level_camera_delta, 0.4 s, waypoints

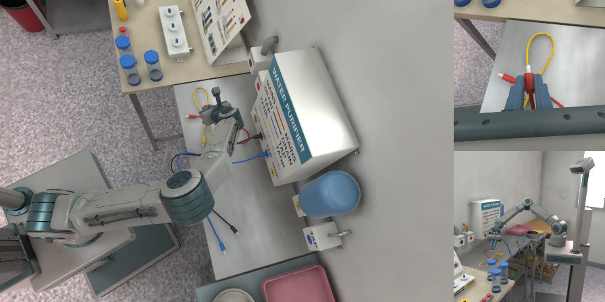R 17 933 503, -33 74 58, 88 1 48, 14. Base. Camera 1033, 9 94 33, 99 -10 0

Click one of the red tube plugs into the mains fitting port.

R523487513500536499487 B500500500
